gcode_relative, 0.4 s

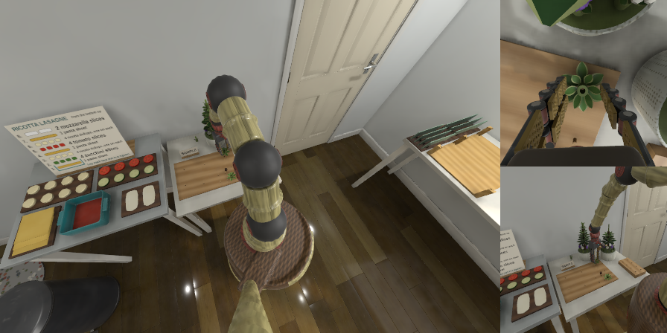R 517 -339 57, 1 0 -100, -34 -94 0, 47. Base. Camera 15 129 959, 27 -43 -86, -84 -54 0

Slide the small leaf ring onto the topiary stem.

G91 G1 X-1.4 Y-6.5 Z76.6 A-0.2 B0.3 C2.0 S45.4
